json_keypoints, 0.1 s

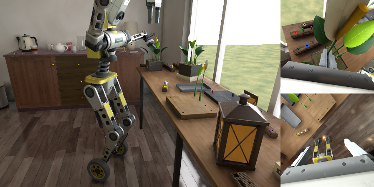R 428 -186 1303, 0 0 -100, 0 -100 0, 110. L 170 724 1015, 72 -8 -68, -11 -99 0, 4. Base. Camera 792 -1305 1315, -34 87 -35, 93 37 1
{"right": {"points": [427.7, -186.5, 1422.8, 427.9, -121.2, 1303.0, 427.6, -251.2, 1302.7]}, "left": {"points": [83.0, 733.6, 1096.6, 168.6, 711.8, 1014.6, 171.3, 735.4, 1014.5]}, "base": [0.0, 0.0, 0.000]}

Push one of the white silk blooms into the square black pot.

{"right": {"points": [428.1, -184.7, 1423.2, 428.3, -119.6, 1303.3, 428.0, -249.6, 1303.2]}, "left": {"points": [81.6, 735.1, 1095.3, 166.5, 704.7, 1013.8, 170.9, 744.2, 1013.3]}}
